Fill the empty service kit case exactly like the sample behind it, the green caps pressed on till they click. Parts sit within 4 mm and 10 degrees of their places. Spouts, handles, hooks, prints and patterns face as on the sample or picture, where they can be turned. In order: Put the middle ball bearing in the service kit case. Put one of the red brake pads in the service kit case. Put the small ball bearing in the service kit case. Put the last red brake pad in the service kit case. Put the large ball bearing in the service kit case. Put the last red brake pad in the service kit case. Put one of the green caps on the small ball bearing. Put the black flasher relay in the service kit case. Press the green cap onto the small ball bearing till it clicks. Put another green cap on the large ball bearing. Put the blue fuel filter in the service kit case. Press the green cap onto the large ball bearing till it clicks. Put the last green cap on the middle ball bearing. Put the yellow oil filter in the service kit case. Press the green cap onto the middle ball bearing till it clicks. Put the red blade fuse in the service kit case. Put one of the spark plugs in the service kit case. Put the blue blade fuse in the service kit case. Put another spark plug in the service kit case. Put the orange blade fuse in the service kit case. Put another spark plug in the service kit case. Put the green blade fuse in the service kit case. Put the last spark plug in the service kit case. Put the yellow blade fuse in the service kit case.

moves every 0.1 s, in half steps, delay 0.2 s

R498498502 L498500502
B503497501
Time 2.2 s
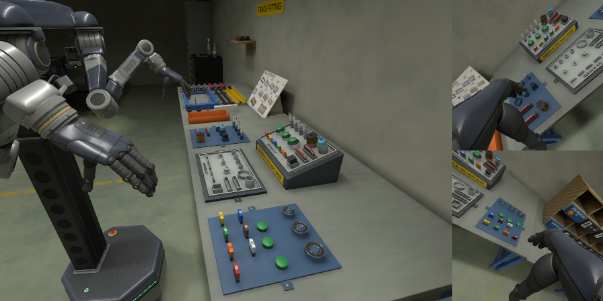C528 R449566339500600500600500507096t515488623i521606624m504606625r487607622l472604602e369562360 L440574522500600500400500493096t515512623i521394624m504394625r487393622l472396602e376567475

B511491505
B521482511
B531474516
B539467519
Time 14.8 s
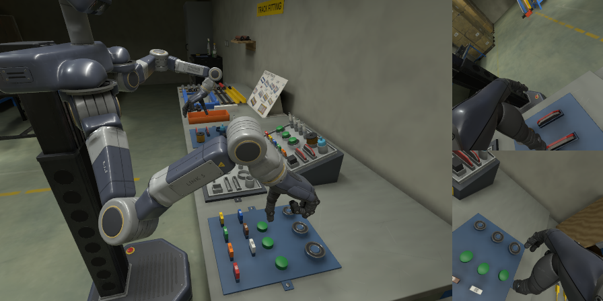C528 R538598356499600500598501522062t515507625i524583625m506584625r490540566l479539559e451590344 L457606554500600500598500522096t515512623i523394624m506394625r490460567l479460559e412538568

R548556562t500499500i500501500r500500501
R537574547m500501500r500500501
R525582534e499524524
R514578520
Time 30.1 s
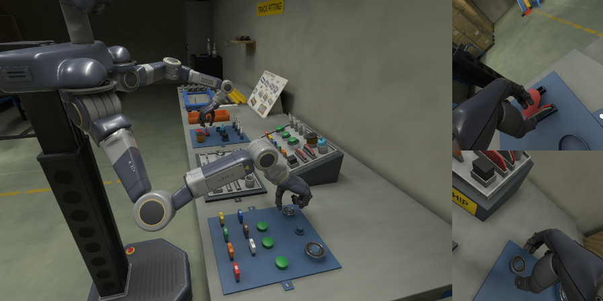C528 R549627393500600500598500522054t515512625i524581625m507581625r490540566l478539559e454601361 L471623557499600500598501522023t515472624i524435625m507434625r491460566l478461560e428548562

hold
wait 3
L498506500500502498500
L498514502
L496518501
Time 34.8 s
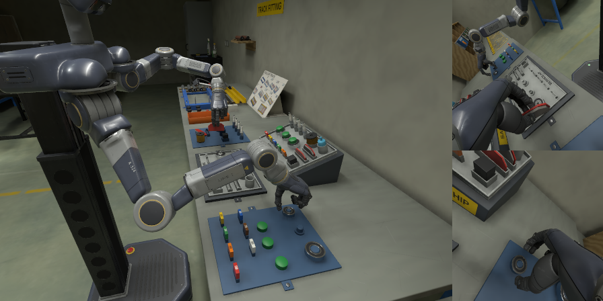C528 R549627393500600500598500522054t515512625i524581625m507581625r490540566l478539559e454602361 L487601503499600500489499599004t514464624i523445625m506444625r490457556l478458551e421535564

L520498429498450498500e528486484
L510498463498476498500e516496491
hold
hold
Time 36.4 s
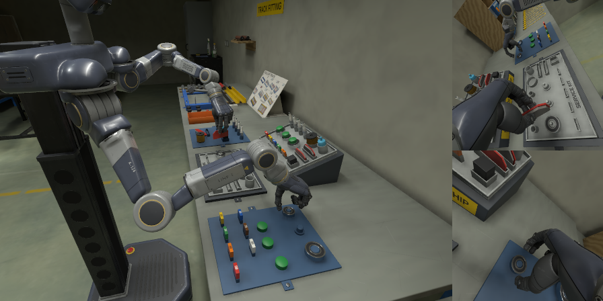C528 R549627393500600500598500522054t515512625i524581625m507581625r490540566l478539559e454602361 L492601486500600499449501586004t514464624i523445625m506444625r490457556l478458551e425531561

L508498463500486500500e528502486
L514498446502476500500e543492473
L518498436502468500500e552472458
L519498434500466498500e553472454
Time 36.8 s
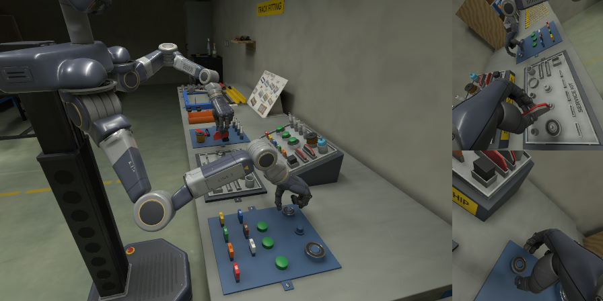C528 R549627393500600500598500522054t515512625i524581625m507581625r490540566l478539559e454602361 L493601481499600499443500582004t514464624i523445625m506444625r490457556l478458551e431530558

L516498438498464498500e550472450
L512498443498464500500
L514498446500464500500e549484445
L514498448500464500500e548506449
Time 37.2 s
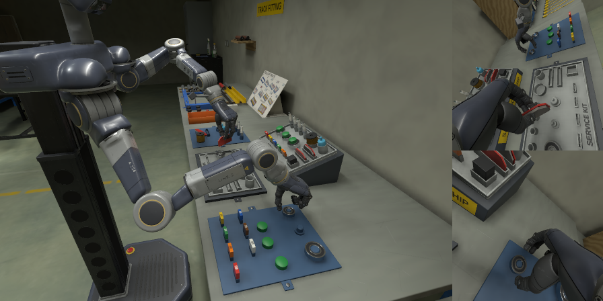C528 R549627393500600500598500522054t515512625i524581625m507581625r490540566l478539559e454602361 L498601468500600500424500565004t514464624i523445625m506444625r490457556l478458551e442523547

L514498448498464500500e547512447
L516500448498464500500
L513502450500464500500
L513506450500464498500
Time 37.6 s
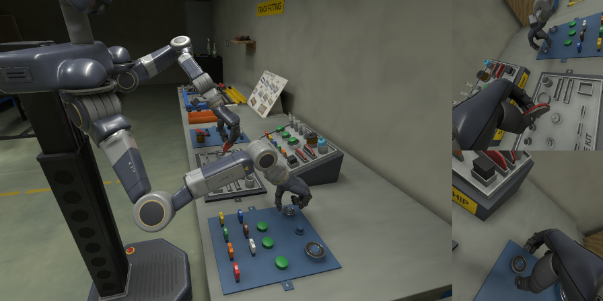C528 R549627393500600500598500522054t515512625i524581625m507581625r490540566l478539559e454602361 L501602457499600500411499546004t514464624i523445625m506444625r490457556l478458551e449523539

L513510450500464498500
L513516452500464500500e536514422
L511524451500464500500e532518421
L510534455500464500500e529532424
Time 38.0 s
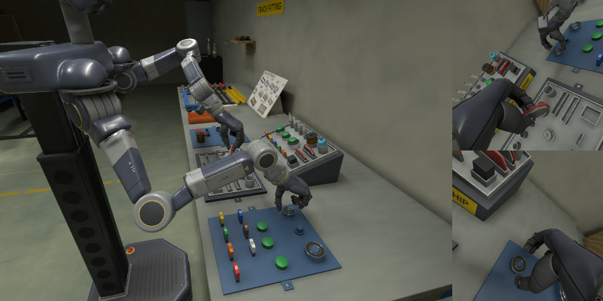C528 R549627393500600500598500522054t515512625i524581625m507581625r490540566l478539559e454602361 L505603446500600500402500520004t514464624i523445625m506444625r490457556l478458551e459526524

L509544461500466500500e523534425
L506554471498468500500
L504556482498472498500
L502544492500480498500
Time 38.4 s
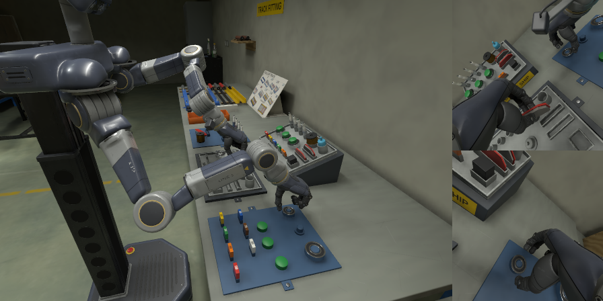C528 R549627393500600500598500522054t515512625i524581625m507581625r490540566l478539559e454602361 L507611436499600500400499493004t514464624i523445625m506444625r490457556l478458551e465532507

L498530500500490500500
L498514502500496500500
hold
hold
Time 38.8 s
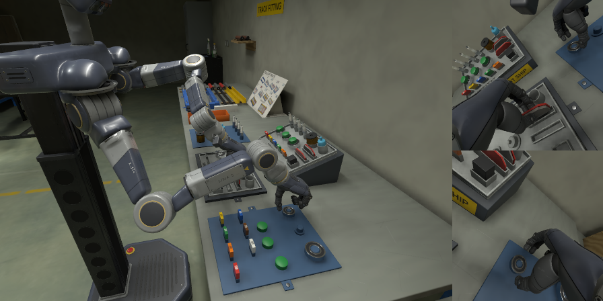C528 R549627393500600500598500522054t515512625i524581625m507581625r490540566l478539559e454602361 L508621433500600500402499478004t514464624i523445625m506444625r490457556l478458551e467539499

hold
hold
hold
L497496503
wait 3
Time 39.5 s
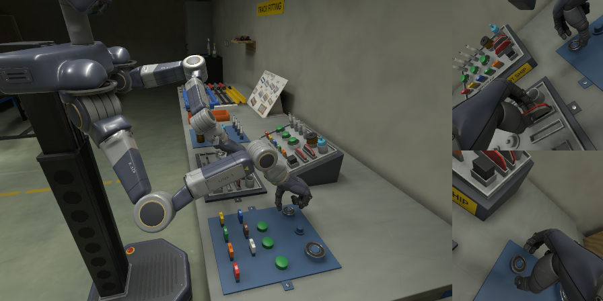C528 R549627393500600500598500522054t515512625i524581625m507581625r490540566l478539559e454602361 L508622433500600500403500478004t514464624i523445625m506444625r490457556l478458551e467540499

R497502503500500502500 L498502502498494498500
R497508505 L496508501499490496500
R497510505 L496516501501492496500e501508486
R497512503 L498518502e501508486
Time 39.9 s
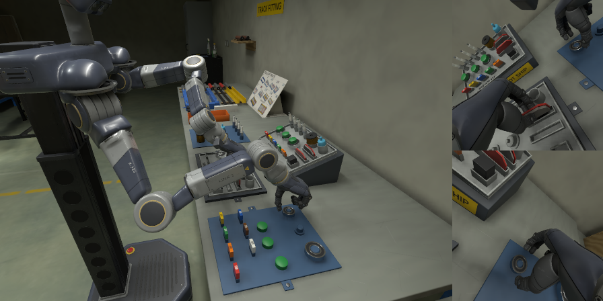C528 R549628393499600500598501522054t515512625i524581625m507581625r490540566l478539559e455602361 L508623433501600500403501474004t514464624i523445625m506444625r490457556l478458551e467541498

R498512502 L498518502e501512496
R496512501 L498516502e501512496
R498508502 L498510502
R498504502 L498506502t501486495m500508496
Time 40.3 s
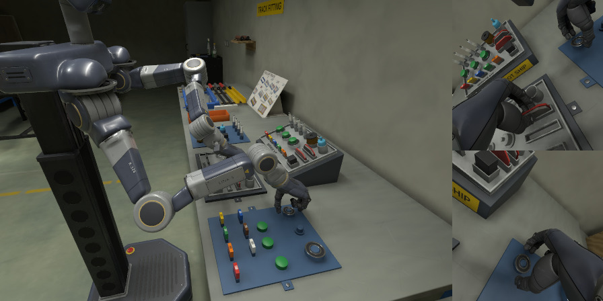C528 R549631393499600500598501522054t515512625i524581625m507581625r490540566l478539559e454602362 L508627433502600500404502473004t514464624i523445625m506444625r490457556l478458551e467542496

L498502502
hold
hold
hold
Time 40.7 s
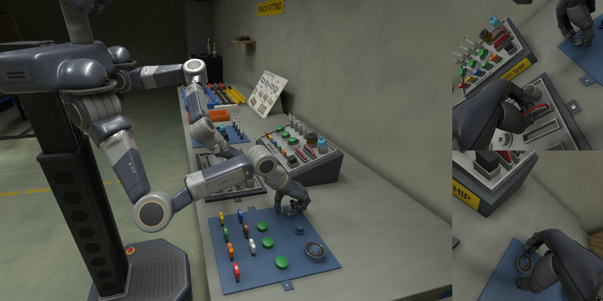C528 R549632393499600500598501522054t515512625i524581625m507581625r490540566l478539559e453603362 L508628433502600500404502473004t514464624i523445625m506444625r490457556l478458551e467543496

R498500500t500504500i500496500m500496500 L498500502t501489497i499506498m499506497
R498502500t500505500i500495500m500495500 Lt500496499i500502499m500502499
Ri500495500m500495500 Lt500501500i500499500m500499500
Rt500504500i500495500m500495500 L498502502t500502500i500498500m500498500
Rt500505500i500495500m500495500 Lt500503500i500497500m500497500
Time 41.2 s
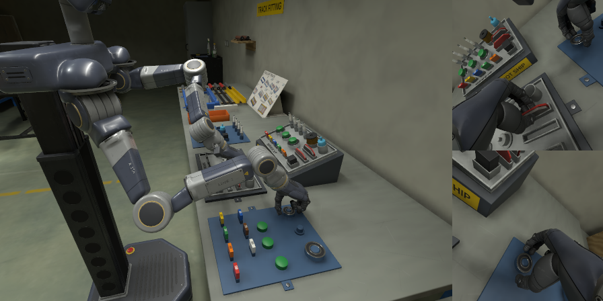C528 R549633393499600500598501522045t515516625i524576625m506577625r490540566l478539559e453603362 L508628433502600500404502473006t514465624i524444626m506443625r490457556l478458551e467543496

Ri500495500m500495500
Rt500505500i500495500m500495500 L498498502t500501500i500497500m500497500r500501501l500500501
Rt500501500i500499500m500495500 Lt501499500i500497500r500502504l501502503
Rt501505499i500498499m500498499 Lt501500500i500498500m500499500l501503504
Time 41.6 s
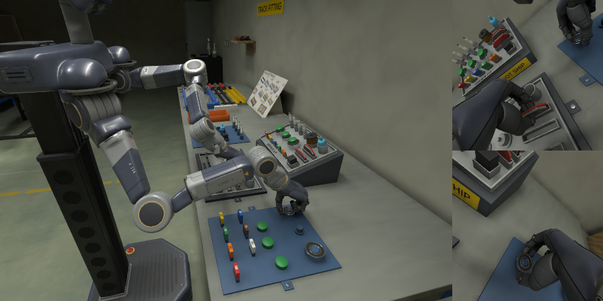C528 R549633393499600500598501522036t515520625i524571626m506571626r490540566l478539559e453603362 L508628433502600500404502473012t514467624i524441626m506440625r490457556l478458551e467543496

Rt501512497i499495499m500496498r500501498l501501499 Lr500501507l500501504
Rt501518496i499492498m500493497r500500497l501501497 Lr500501505l500500502
Rt501518496i499491498r500500497 Lr500500504l500500502
Ri499490498m499491497r500500497l501500497 Lr500500502
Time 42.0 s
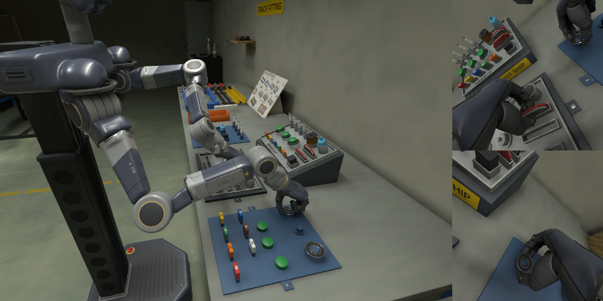C528 R549633393499600500598501522034t515522624i524571625m507571625r490540565l479539558e453603362 L508628433502600500404502473013t515467624i524439625m506439625r490459562l478460556e467543496

Rt501514497i499492499m499493498r500500497 Lr500500502l500500502
R497496503r500500497l500500498
Rt501515497i499492498r500500497l500500498 Ll501500502
Rl500500498
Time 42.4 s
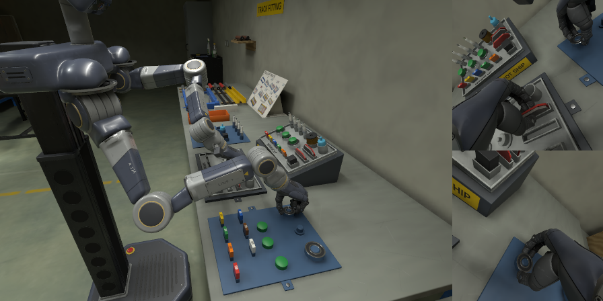C528 R549633393499600500598501522033t515522624i524571626m506570625r490540561l479539555e453603362 L508628433502600500404502473013t515467624i524439625m506439625r490460565l478460558e467543496

Rr500501497l500501498
Ll500501501
hold
Rr499501499l500501499 Le501516506
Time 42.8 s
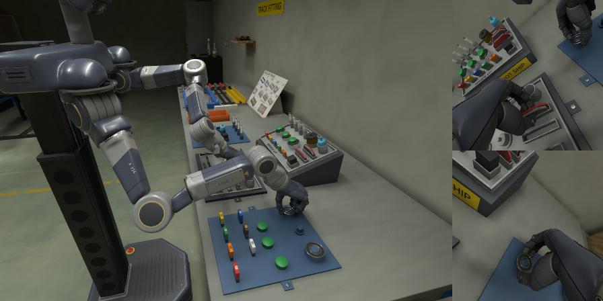C528 R549632393499600500598501522033t514522624i524570625m506570625r490541558l479540552e453603362 L508628433502600500404502473013t515467624i524439625m506439625r490460566l479460559e467543496

Re502498498 Le500546520
Le497572524
Rr500501499 Le492578525
Le488580518
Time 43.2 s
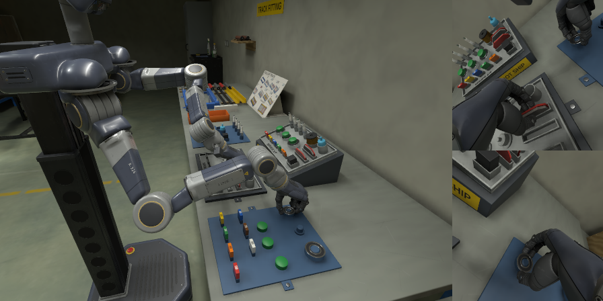C528 R549632393499600500598501522033t514522624i524570625m506570625r490542557l478541551e453603362 L508628433502600500404502473013t515467624i524439625m506439625r490460566l478461560e467548498

Le485578513
Le480574508
Le477574503
Le472574496
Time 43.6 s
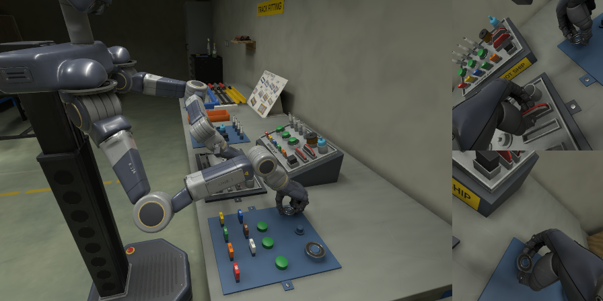C528 R549633393499600500598501522033t514522624i524570625m506570625r490542556l478541551e453603362 L508628433502600500404502473013t515467624i524439626m506439625r490460566l478461560e465564502

Le469570491
R498496502 L498496502t500505500i500495500m500495500e470560487
R498488502 L498482502t500513500i500487500m500487500e484532490
R498478502 L494466507t500516500i500484500m500484500e499502504
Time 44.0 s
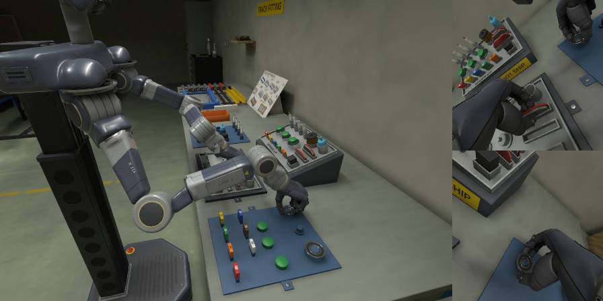C528 R549632393499600500598501522033t514522624i524570625m506570625r490542556l478541551e453603362 L508628433502600500404502473013t515467624i524439626m506439625r490460566l478461560e459580502

R498470502 L484456533498512498500i500489500m500489500e498494545
R495468505 L474456562498526498500
R485468519 L467468587497538495500
R476470534t502517496i499491498m500492498r500501500 L462480596497544495500e440516632
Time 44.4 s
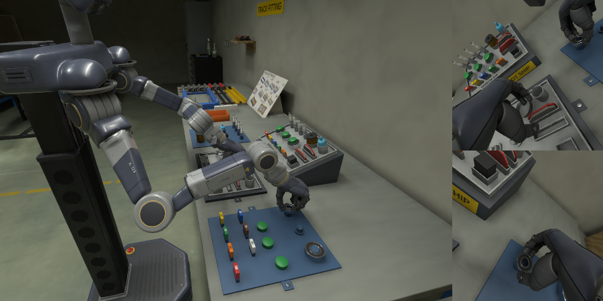C528 R549628393499600500598501522033t514522624i524570625m506570625r490542556l478541551e454602361 L507621438503600499402503479045t515483624i524423626m506423625r490460566l478461560e457584505

R467476548 L460488600497550495500e419512634
R458484560 L460492600497554497500e400508629
R453490565 L460494598495556497500e388498619
R453490565 L462496596495556497500e383484605
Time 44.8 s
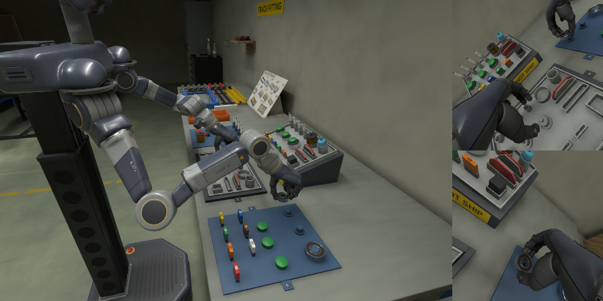C528 R543623402500600500598500522033t514522624i524570625m506570625r490543556l478541551e455602362 L499617458506600495401506514046t515484624i524423626m506423625r490460566l478461560e444587532

R452492567 L465498595495556497500e388470588
R454494568 L465498593494556499500e401462570
R455498566 L468500591494556501500e417468549
R455498566 L470500590494556501500
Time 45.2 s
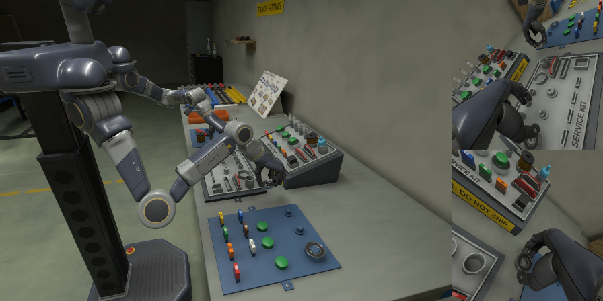C528 R533621416500600500598500522033t515522624i524570625m506570625r490543556l478541551e454605366 L491616478505599489416510553046t515484624i524423626m506423625r490460566l478461560e419584555

R453498565 L470500588492558500500
R453498565 L471500586492558500500
R453498565e511500525 L469500585493558503500
R453500565e515498526 L469500585493560503500
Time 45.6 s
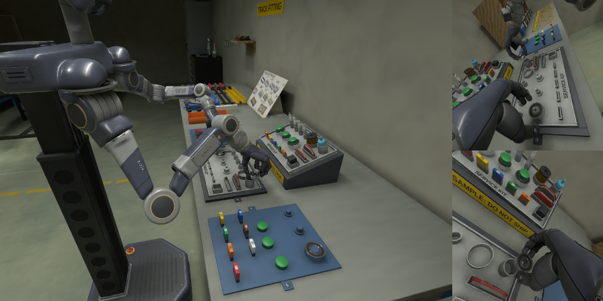C528 R522621433500600500598500522033t515522624i524570625m506570625r490543556l478541551e454608373 L483616499499598481449516585046t515484624i524423626m506423625r490460566l478461560e403580562

R455500564e516498530 L469500585495560505500
R455500566e517498534 L467500585495560505500
R453498565e517496536 L466498589495558505500
R453498565e518494539 L466498591496558507500
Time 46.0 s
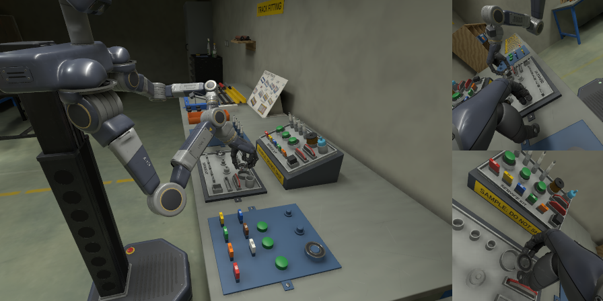C528 R514621446499600500598501522033t515522624i524570625m506570625r490543556l478541551e456607377 L477616516490597479484519597046t515484624i524423626m506423625r490460566l478461560e405578563

R453500563e518494541 L463500592498558508500e556442504
R456504562e515494542 L464500590498556508500e558422505
R462504551e512494538 L470496581499548506500e555412500
R469504540e510494531 L475496568499538506500e557404494
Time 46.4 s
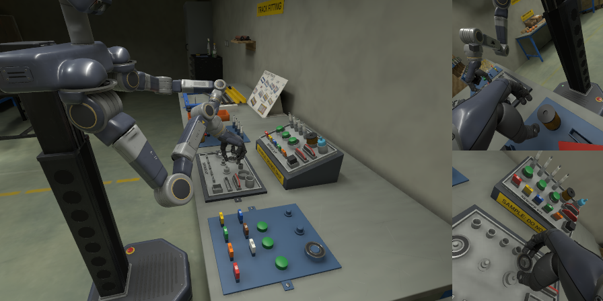C528 R502621462499600500598501522033t515522624i524570625m506570625r490543556l478541551e460606388 L468617538477596482529524593046t515484624i524423626m506423625r490460566l478461560e417565564

R472504533 L474500562501534506500e564402481
R475508531 L478514554501530504500e566432471
R479512528e499498512 L482528545502526502500e558470468
R486516517e497502514 L488532526502518502500e540500476
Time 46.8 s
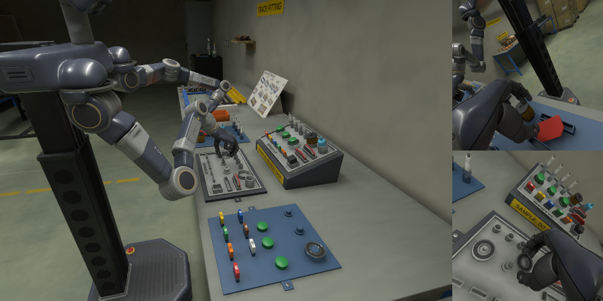C528 R496623471499600500598501522033t515522624i524570625m506570625r490543556l478541551e462605394 L463618553470595488551526582046t515484624i524423626m506423625r490460566l478461560e429546561

R492514507 L494526509502510500500
R496508499 L496514499500504500500
L497502497500502500500
hold
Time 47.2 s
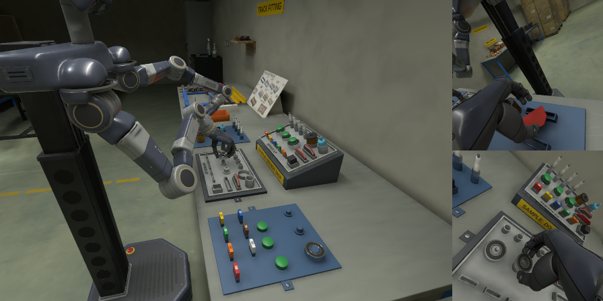C528 R495626473499600500598501522033t515522624i524570625m506570625r490543556l478541551e461606396 L461624557468594491558527577046t515484624i524423626m506423625r490460566l478461560e434547559

hold
R500498498
hold
L499498496
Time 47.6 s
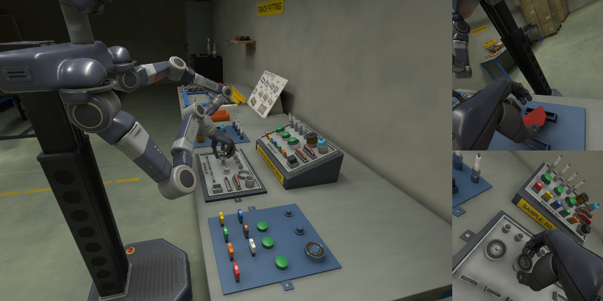C528 R495626473499600500598501522033t515522624i524570625m506570625r490543556l478541551e461606395 L461624557468594491558527577046t515484624i524423626m506423625r490460566l478461560e434547558

L499498494
hold
R498498498500502500500
hold
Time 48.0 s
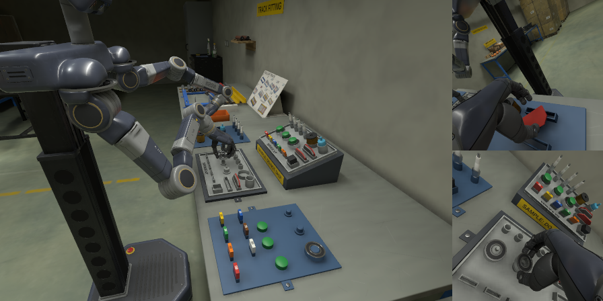C528 R495626473499600500598501522033t515522624i524570625m506570625r490543556l478541551e461606395 L461624556468594491558527577046t515484624i524423626m506423625r490460566l478461560e434547558

hold
R497504495t502517496i498490498m500492497 L494506499
R497508493500500498500 L490514500502500500500
R497514493 L492518498e496522501
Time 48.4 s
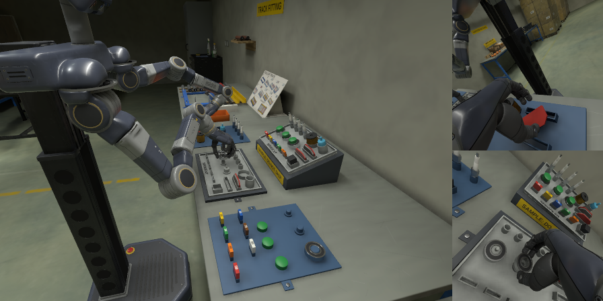C528 R495626473499600500598501521033t515522624i524570625m506570625r490543556l478541551e461606396 L461624556468594491558527577046t515484624i524423626m506423625r490460566l478461560e434547558

R499516496 L497518497e498528500
R498516498 L498518498e501524496
R498514498 L498516498e501524496
R498512498 L498514498e501524496
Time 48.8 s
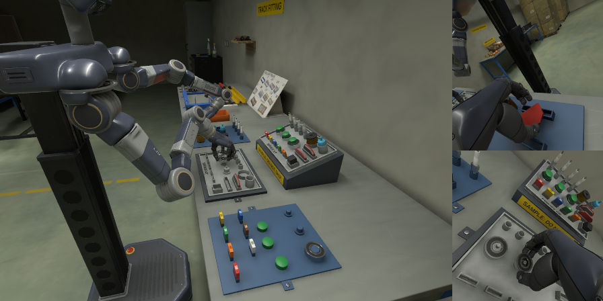C528 R495629473500600500598500521033t515522624i523570625m506570625r490543556l478541551e459608394 L460628556468594492558526577046t515484624i524423626m506423625r490460566l478461560e433551559

R498508498 L497508497e500518498
hold
hold
L498498498
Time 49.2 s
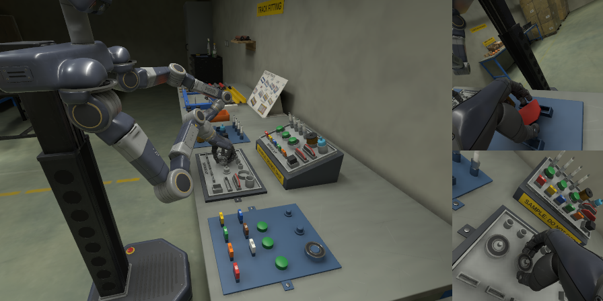C528 R495632473500600500598500521033t515522624i523570625m506570625r490543556l478541551e458608394 L460631556468594492558526577046t515484624i524423626m506423625r490460566l478461560e432555559

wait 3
R499500496
hold
hold
R499498496
hold
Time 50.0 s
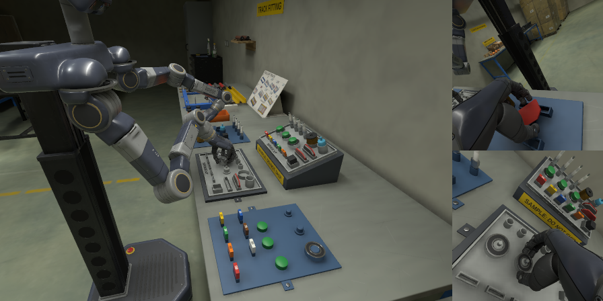C528 R495632472500600500598500521033t515522624i523570625m506570625r490543556l478541551e458609393 L460631556468594492558526577046t515484624i524423626m506423625r490460566l478461560e432555559

Rt500517496
R498500498t500509499i499495499m500496499 Lt500495500i500505500m500505500
R498502498t499500500i500499500m500499500
Rt500499500i500502500m500502500 Lt500495500i500506500m500505500
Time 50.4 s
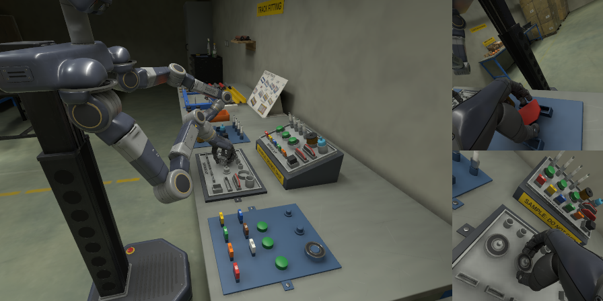C528 R495632472500600500598500521033t515522624i523570625m506570625r490543556l478541551e457609393 L460631556468594492558526577046t515484624i524423626m506423625r490460566l478461560e432555559

Rt500498500i500503500m500503500 Lt500496500i500506500m500505500
Rt500497500i500504500m500504500 Lt500500501i500506500m500505500
Rt500495500i500505500m500505500r500499502l500499501 Li500502500m500501500
Rt500497500m500504500r500500504l501497503 Lt501494499i500502499m500501499l501500499
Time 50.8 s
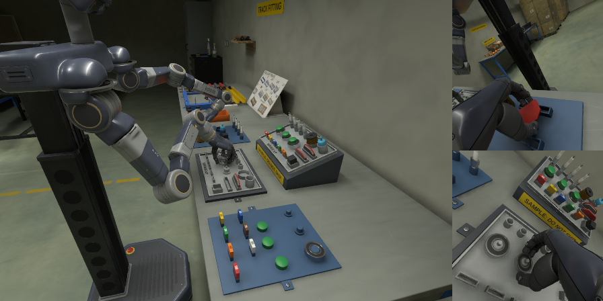C528 R495632472500600500598500521038t515519625i523573625m506572625r490543556l478541551e457609393 L460631556468594492558526577036t515480624i524430626m506429626r490460566l478461560e432555559

Rr500499504l500498505 Lt501488498i499503499m500503499r500500497l501500497
Rm500501500l500499503 Lt502487497i499505498m500505498
Rr500497504l500500502 Lt501489498i499506499r500500497l501500497
Rr500498504l501500502 Lt501488498i499508499m499507498r500500497l501499497
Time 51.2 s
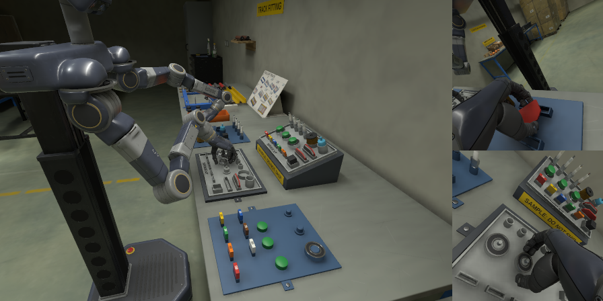C528 R495632472500600500598500521046t515516625i523577626m506577625r490542560l478539555e457609393 L460631556468594492558526577034t515479624i524430626m507429625r490460564l479461558e432555559

Rr500499505
Rr500500502l501500502 Lr500500497l500500498
R498490498t500492500i500508500m500509500r500500502l500500502 L498492498r500500497l500500498
R499474496t500490500i500510500m500510500 L498480498
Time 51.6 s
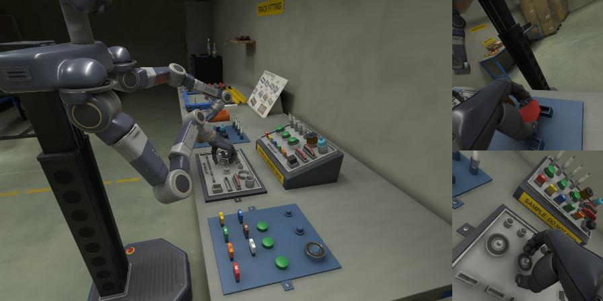C528 R495632472500600500598500521046t515516625i523577626m506577625r490540565l479539557e457609393 L460631556468594492558526577034t515479624i524430626m506430625r490460561l479460555e432555559

R509460479t500492500 L502470498500498498500e500476502
R523454452l500500501 L508464502501494496500r500499498l500499498e504472501
R537460426 L511468505501488496500e506480499
R544472411m500501500 L517478508501484494500t501487497m500504499e500496500
